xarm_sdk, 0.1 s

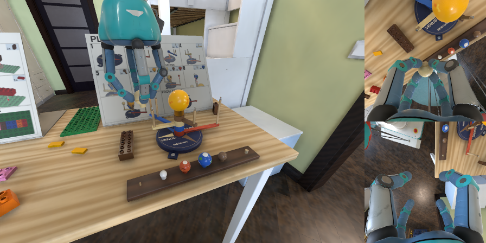R 313 -196 318, 1 1 -100, 88 -48 0, 66, tips 0 -39 123, 39 0 123, 0 40 123, -39 0 123. L 398 74 162, -1 0 -100, 45 -89 -1, 21, tips 0 17 124, 17 0 124, 0 -18 124, -18 0 123. Base. Head 0 31. Camera 168 0 241, 86 0 -51, 0 -100 0
right.set_servo_cartesian([313.2, -195.8, 318.3, 179.7, -0.7, 61.2])
right.set_gripper_position(443)
right.move_thumb(0.0, -39.4, 123.4)
right.move_index(39.5, 0.0, 123.0)
right.move_middle(0.0, 39.8, 123.3)
right.move_ring(-39.4, 0.0, 123.3)
left.set_servo_cartesian([398.3, 74.2, 162.4, -179.5, 0.6, 26.8])
left.set_gripper_position(143)
left.move_thumb(0.0, 16.9, 123.6)
left.move_index(16.5, 0.0, 123.8)
left.move_middle(0.0, -17.7, 123.8)
left.move_ring(-18.3, 0.0, 123.0)
base.move(0.0, 0.0, 0.0)
head.move(-0.1, 30.8)

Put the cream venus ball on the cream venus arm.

right.set_servo_cartesian([313.2, -195.6, 318.4, 179.7, -0.7, 61.2])
right.set_gripper_position(445)
right.move_thumb(0.0, -40.1, 123.4)
right.move_index(40.6, 0.0, 123.0)
right.move_middle(0.0, 39.8, 123.4)
right.move_ring(-40.2, 0.0, 123.4)
left.set_servo_cartesian([434.2, 72.1, 167.0, -179.7, 0.2, 45.8])
left.set_gripper_position(44)
left.move_thumb(0.0, 10.9, 121.3)
left.move_index(7.9, 0.0, 120.6)
left.move_middle(0.0, -9.0, 120.5)
left.move_ring(-12.4, 0.0, 120.4)
